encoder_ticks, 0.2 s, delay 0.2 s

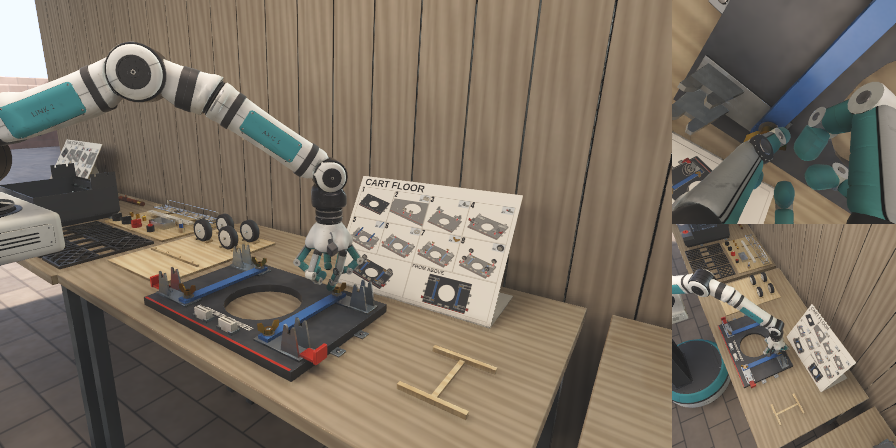R joints 43 59 66 0 55 -120, 559 -460 62, 0 -1 -100, 21 98 -1, 22, tips 0 -3 148, 26 -8 108, 16 22 109, -16 22 108, -26 -8 109. Torso joints 693. Base. Camera -150 -1007 464, 77 57 -28, 60 -80 1
2533,2716,2798,2045,2675,680,22,0,-3,148,26,-8,108,16,22,109,-16,22,108,-26,-8,109,693,0,0,2048

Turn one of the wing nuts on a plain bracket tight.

2518,2781,2675,2046,2734,694,22,0,2,146,26,-9,108,16,22,108,-16,22,108,-25,-8,109,693,0,0,2048
